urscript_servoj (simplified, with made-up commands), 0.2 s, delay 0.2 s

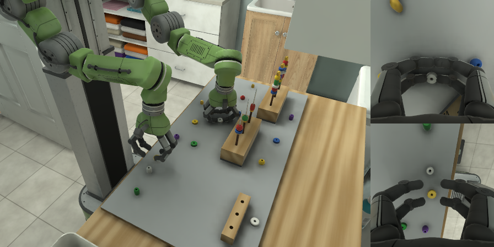R joints -2 -54 78 72 129 118 -45, 361 -233 47, 2 -19 -98, -99 -12 0, 27, tips 18 -22 130, 18 22 131, -18 22 130, -18 -21 130. L joints -23 -8 55 46 128 128 9, 453 66 11, -10 16 -98, 85 53 0, 0, tips 18 8 125, 18 -4 123, -18 -16 129, -18 15 128. Torso joints 795. Base. Camera 713 -689 649, -36 68 -64, 88 47 0
right: servoj([-0.0429, -0.9387, 1.3672, 1.2632, 2.2564, 2.0607, -0.7934])
right: rq_move(200)
right: set_thumb([0.018, -0.022, 0.130])
right: set_index([0.018, 0.022, 0.131])
right: set_middle([-0.018, 0.022, 0.130])
right: set_ring([-0.018, -0.021, 0.130])
left: servoj([-0.4072, -0.1373, 0.9613, 0.8065, 2.2325, 2.2351, 0.1526])
left: rq_move(255)
left: set_thumb([0.018, 0.008, 0.125])
left: set_index([0.018, -0.004, 0.123])
left: set_middle([-0.018, -0.016, 0.129])
left: set_ring([-0.018, 0.015, 0.128])
set_torso([0.795])
set_base([0.000, 0.000, 0.0000])

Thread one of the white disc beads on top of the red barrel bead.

right: servoj([-0.0426, -0.9360, 1.3671, 1.2602, 2.2561, 2.0613, -0.7941])
right: rq_move(199)
right: set_thumb([0.018, -0.022, 0.131])
left: servoj([-0.4071, -0.1327, 0.9578, 0.8026, 2.2327, 2.2336, 0.1539])
left: rq_move(224)
left: set_thumb([0.018, 0.016, 0.130])
left: set_index([0.018, -0.015, 0.131])
left: set_middle([-0.018, -0.016, 0.131])
left: set_ring([-0.018, 0.016, 0.132])
set_base([0.000, 0.000, -0.0001])
